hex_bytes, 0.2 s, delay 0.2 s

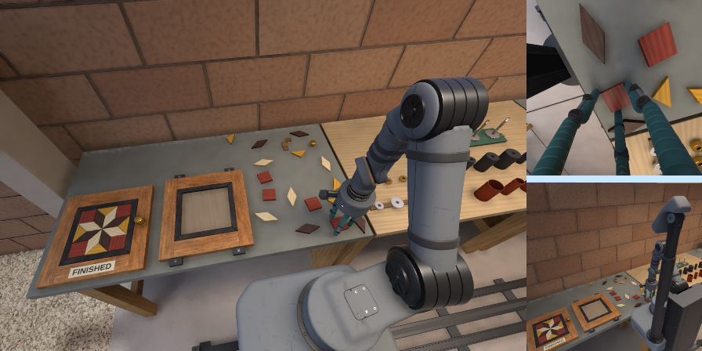R 266 750 373, -1 100 0, -53 -1 85, 58. Base. Head -10 52. Camera 768, 0 79 62, 100 0 0

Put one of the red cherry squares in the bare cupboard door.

8017FD7DD800800800970800800800800800
